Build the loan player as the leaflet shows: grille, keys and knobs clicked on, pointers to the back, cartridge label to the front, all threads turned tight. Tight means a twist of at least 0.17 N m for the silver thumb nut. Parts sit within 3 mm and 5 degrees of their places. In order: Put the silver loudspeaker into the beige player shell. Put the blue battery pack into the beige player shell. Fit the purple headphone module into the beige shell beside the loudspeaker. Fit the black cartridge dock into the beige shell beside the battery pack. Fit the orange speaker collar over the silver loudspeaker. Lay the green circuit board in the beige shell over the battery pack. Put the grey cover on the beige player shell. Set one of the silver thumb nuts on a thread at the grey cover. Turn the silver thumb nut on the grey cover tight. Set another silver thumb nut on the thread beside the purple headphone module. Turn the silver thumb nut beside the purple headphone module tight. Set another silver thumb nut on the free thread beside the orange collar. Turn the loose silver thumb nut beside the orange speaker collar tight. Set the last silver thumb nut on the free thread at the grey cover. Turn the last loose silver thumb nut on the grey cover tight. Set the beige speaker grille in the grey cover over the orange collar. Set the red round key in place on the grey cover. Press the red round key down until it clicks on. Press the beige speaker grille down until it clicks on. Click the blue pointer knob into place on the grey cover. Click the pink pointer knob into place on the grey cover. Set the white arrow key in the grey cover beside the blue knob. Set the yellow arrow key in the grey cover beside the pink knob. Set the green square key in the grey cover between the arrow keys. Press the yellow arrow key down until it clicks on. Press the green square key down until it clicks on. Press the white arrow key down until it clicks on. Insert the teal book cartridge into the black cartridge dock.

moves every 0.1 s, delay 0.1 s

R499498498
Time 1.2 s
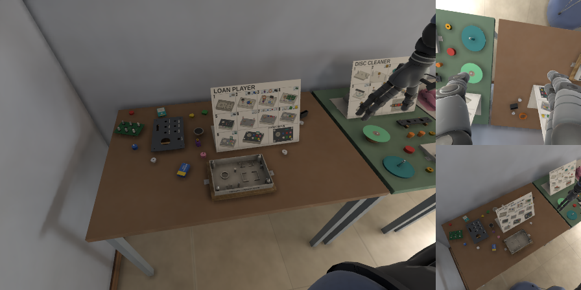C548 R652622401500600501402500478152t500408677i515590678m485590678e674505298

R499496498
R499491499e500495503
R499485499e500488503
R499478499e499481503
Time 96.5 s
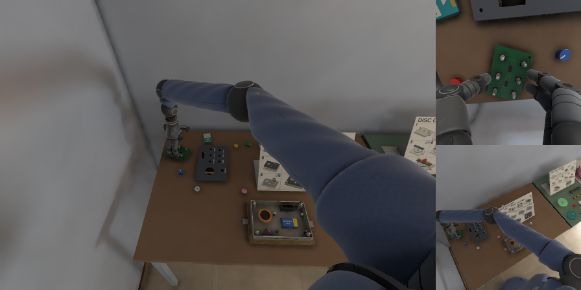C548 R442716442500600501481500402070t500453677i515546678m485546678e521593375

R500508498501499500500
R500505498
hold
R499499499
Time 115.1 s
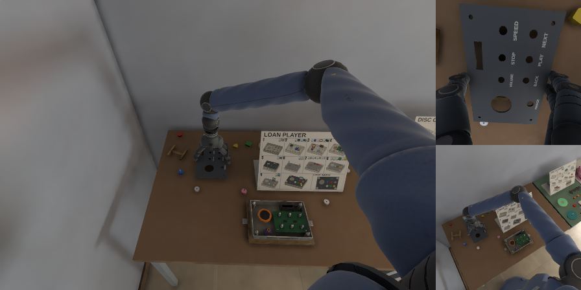C548 R490719424500600501600500496152t500410677i515588678m485588678e577581381

R499493497500502500500
R499487492500505500500
R499480481500509500500e509493500
R500478468500513499500e516493498
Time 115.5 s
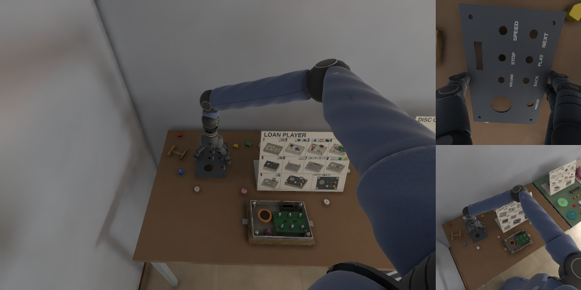C548 R490716422500600501600500491152t500410677i515588678m485588678e578580380

R503479454500517499500e522497496
R506482444500520500500e526502494
R511486439500522500500e530504492
R516489439499522500500
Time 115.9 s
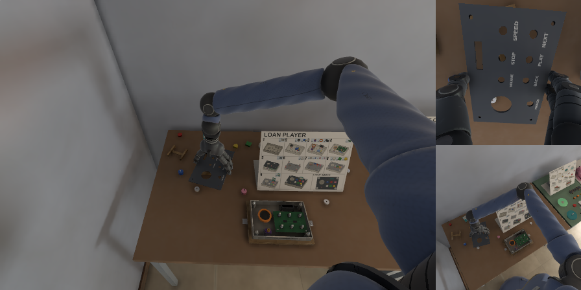C548 R492707402500600502594501465152t500410677i515588678m485588678e588578379

R521492441499522499500
R527494443499522499500
R531495445499521500500
R536496448499521500500e539504483
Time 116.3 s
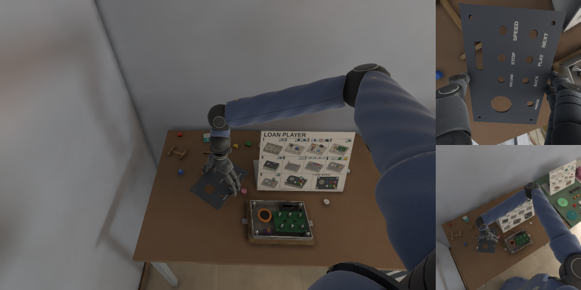C548 R502704379500600503578502437152t500410677i515588678m485588678e601580374

R541497451499522499500e541503481
R544498455499522499500e545502478
R548500460500522500500e550503472
R552500463500521500500e553499468
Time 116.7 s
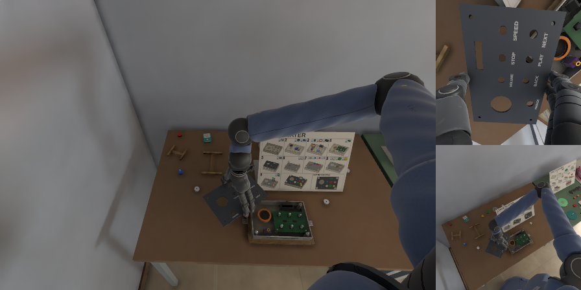C548 R519704359500600503554502416152t500410677i515588678m485588678e619582366

R554501468499521500500
R555502474499521500500
R557504479499521499500
R555504483500521499500
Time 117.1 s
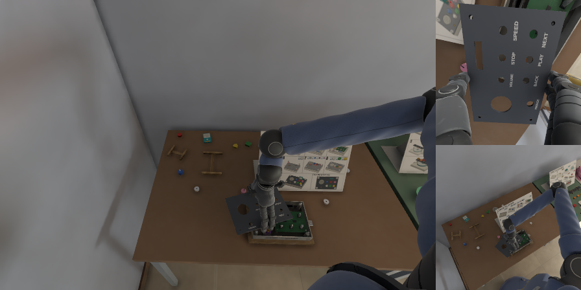C548 R542705348500600502525502403152t500410677i515588678m485588678e641581351

R547505488500517500500e545490457
R537507492500513500500e535491465
R524507497500509500500
R512506499500506500500
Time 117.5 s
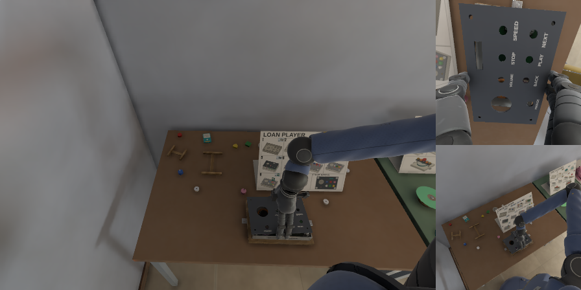C548 R561709344500600502501502400152t500410677i515588678m485588678e658578335

R504502499
hold
hold
hold
R499502499
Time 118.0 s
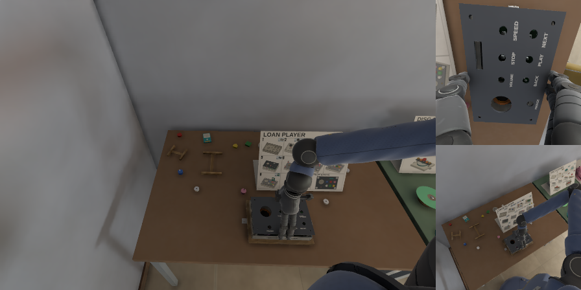C548 R563710344500600502498502400152t500410677i515588678m485588678e662578331

R499505499
R499506499
R499504499
R499503499
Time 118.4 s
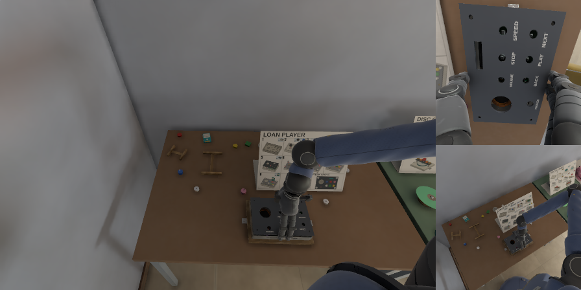C548 R563712344500600502498502400152t500410677i515588678m485588678e661579332

R499503499
hold
hold
hold
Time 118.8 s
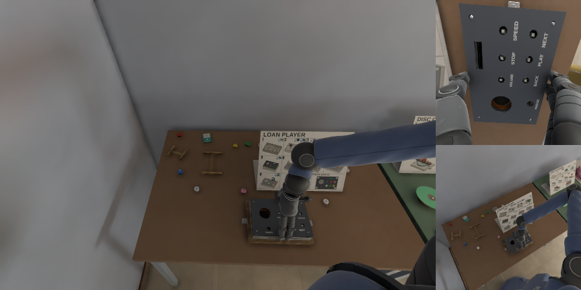C548 R563714344500600502498502400152t500410677i515588678m485588678e661580332

R499501499
R499504499
R499505498
R499504499
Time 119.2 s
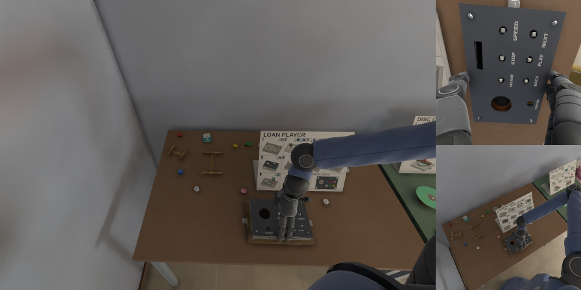C548 R563716344500600502498502400152t500410677i515588678m485588678e660581332

R499502499
hold
hold
Rt500492497i500508497m500508497
Ri500510496m500510496
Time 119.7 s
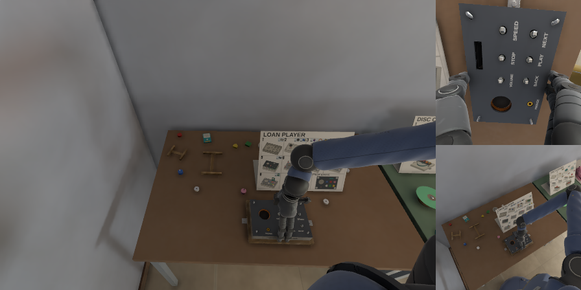C548 R563717344500600502498502400152t500410677i515588678m485588678e660582332

Ri500512495m500511495
Rt500494497m500507497
Rt500497498i500502499m500502499
Rt500499499i500498501m500499501
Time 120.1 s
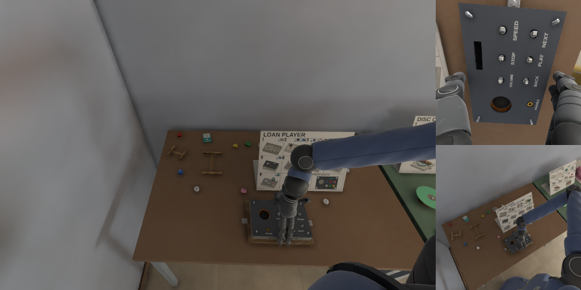C548 R563717344500600502498502400152t500401674i515600674m485599674e660582332

Rt500501500
hold
Ri500499501
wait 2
R500497499
R500496499
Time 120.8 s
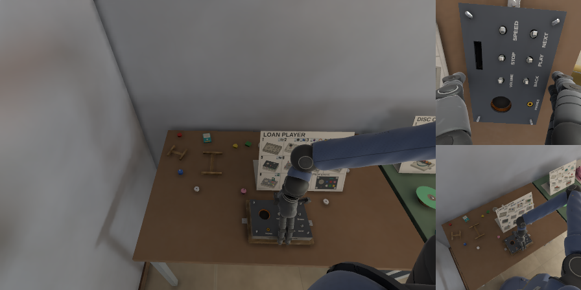C548 R563717344500600502498502400152t500402673i515597675m485598675e660582332

R499494499
R499492499
R499489499
R499487498
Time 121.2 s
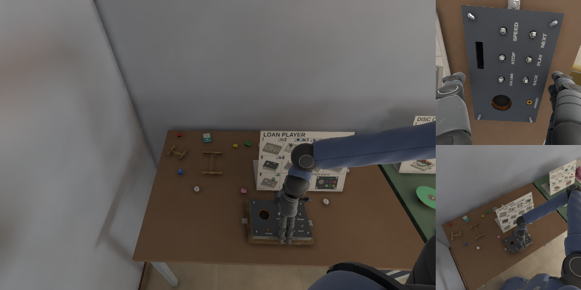C548 R563715344500600502498502400152t500402673i515597675m485597675e661581332

R499482498
R499479499e504488498
R499484499
hold
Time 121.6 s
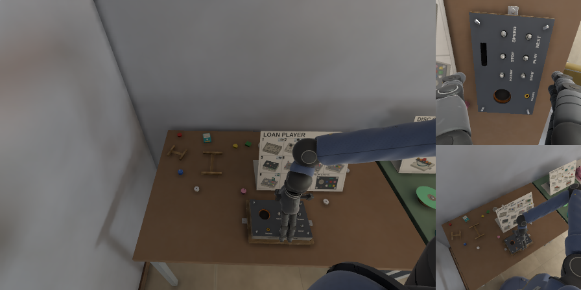C548 R563708344500600502498502400152t500402673i515597675m485597675e662578331

hold
hold
hold
Rt500501501i500499501m500499501
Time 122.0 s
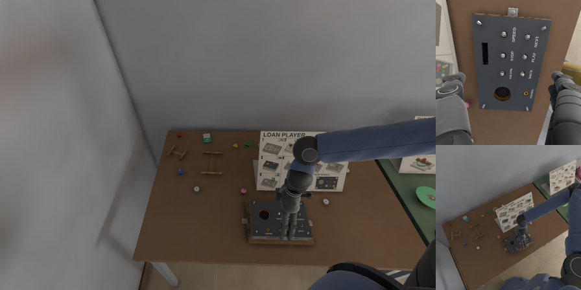C548 R563707344500600502498502400152t500402673i515597675m485597675e662577331

Rt500503502i500497502m500496502
Rt500505502i500495502m500494502
Rt500505502i500494502m500494502
Rt500504502
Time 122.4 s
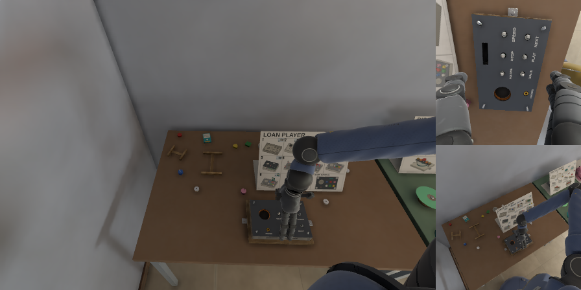C548 R563707344500600502498502400152t500405675i515593677m485593677e662577332

hold
hold
hold
R499497499t500504500i500496500m500495501
R500495499500499500500t500512500i500488500m500487501
